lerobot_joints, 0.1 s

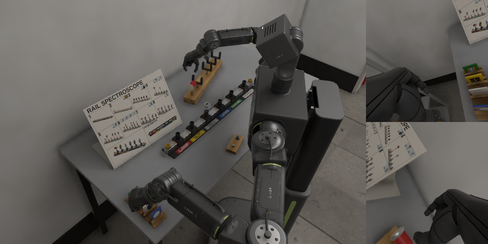R joints 120 96 -118 124 69 -61 34, 440 -389 211, 0 0 -100, 100 0 0, 21, tips 13 16 104, 13 63 106, 5 37 62, -8 34 55, -18 33 50. L joints 81 96 -81 124 71 -57 35, 439 392 210, 1 0 -100, -100 0 -1, 21, tips 13 -16 105, 13 -63 106, 5 -37 62, -8 -34 55, -18 -33 50. Torso joints 775. Base. Camera 187 862 1113, 16 -69 -71, -97 -22 -1
{"right_j1.pos": 119.8, "right_j2.pos": 95.5, "right_j3.pos": -117.5, "right_j4.pos": 124.3, "right_j5.pos": 69.2, "right_j6.pos": -61.4, "right_j7.pos": 34.1, "right_grip.pos": 26, "right_thumb_x.pos": 12.8, "right_thumb_y.pos": 16.0, "right_thumb_z.pos": 104.4, "right_index_x.pos": 12.6, "right_index_y.pos": 62.5, "right_index_z.pos": 105.5, "right_middle_x.pos": 5.3, "right_middle_y.pos": 37.0, "right_middle_z.pos": 61.9, "right_ring_x.pos": -8.0, "right_ring_y.pos": 34.2, "right_ring_z.pos": 55.5, "right_little_x.pos": -17.7, "right_little_y.pos": 33.0, "right_little_z.pos": 50.3, "left_j1.pos": 81.0, "left_j2.pos": 95.6, "left_j3.pos": -81.2, "left_j4.pos": 124.0, "left_j5.pos": 70.6, "left_j6.pos": -57.1, "left_j7.pos": 34.6, "left_grip.pos": 26, "left_thumb_x.pos": 13.1, "left_thumb_y.pos": -16.0, "left_thumb_z.pos": 104.5, "left_index_x.pos": 12.9, "left_index_y.pos": -62.9, "left_index_z.pos": 105.7, "left_middle_x.pos": 5.1, "left_middle_y.pos": -36.6, "left_middle_z.pos": 62.2, "left_ring_x.pos": -8.0, "left_ring_y.pos": -34.1, "left_ring_z.pos": 55.1, "left_little_x.pos": -17.8, "left_little_y.pos": -32.8, "left_little_z.pos": 50.1, "t1.pos": 774.8, "forward.pos": 0.0, "left.pos": 0.0, "turn_left.pos": 0.0}

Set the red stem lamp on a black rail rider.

{"right_j1.pos": 119.4, "right_j2.pos": 96.2, "right_j3.pos": -117.2, "right_j4.pos": 125.7, "right_j5.pos": 64.4, "right_j6.pos": -64.7, "right_j7.pos": 42.9, "right_grip.pos": 30, "right_thumb_x.pos": 12.8, "right_thumb_y.pos": 13.0, "right_thumb_z.pos": 104.4, "right_index_x.pos": 12.6, "right_index_y.pos": 65.5, "right_index_z.pos": 105.5, "right_middle_x.pos": 5.3, "right_middle_y.pos": 37.1, "right_middle_z.pos": 62.2, "right_ring_x.pos": -8.0, "right_ring_y.pos": 34.2, "right_ring_z.pos": 55.5, "right_little_x.pos": -17.6, "right_little_y.pos": 33.1, "right_little_z.pos": 50.4, "left_j1.pos": 81.0, "left_j2.pos": 95.6, "left_j3.pos": -81.2, "left_j4.pos": 124.1, "left_j5.pos": 70.6, "left_j6.pos": -57.1, "left_j7.pos": 34.6, "left_grip.pos": 26, "left_thumb_x.pos": 12.9, "left_thumb_y.pos": -16.1, "left_thumb_z.pos": 104.5, "left_index_x.pos": 12.9, "left_index_y.pos": -62.4, "left_index_z.pos": 105.7, "left_middle_x.pos": 5.1, "left_middle_y.pos": -36.4, "left_middle_z.pos": 62.2, "left_ring_x.pos": -8.0, "left_ring_y.pos": -34.1, "left_ring_z.pos": 55.1, "left_little_x.pos": -18.0, "left_little_y.pos": -33.2, "left_little_z.pos": 49.6, "t1.pos": 774.8, "forward.pos": 0.0, "left.pos": 0.0, "turn_left.pos": 0.0}
